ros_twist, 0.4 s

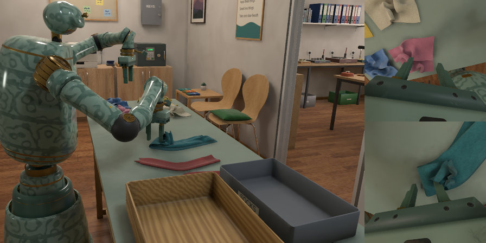R 458 -190 32, -1 2 -100, 78 -62 -2, 42. L 420 205 211, 1 0 -100, -50 -87 -1, 60. Base. Camera 153 -1426 469, 31 91 -28, 95 -32 2

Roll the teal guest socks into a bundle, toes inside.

right_twist: {linear: {x: 0.001, y: 0.000, z: -0.029}, angular: {x: 0.00, y: 0.00, z: 0.00}}
right_gripper: {position: 0.042}
left_twist: {linear: {x: 0.000, y: 0.000, z: 0.000}, angular: {x: 0.00, y: 0.00, z: 0.00}}
left_gripper: {position: 0.060}
cmd_vel: {linear: {x: 0.000, y: 0.000}, angular: {z: 0.000}}
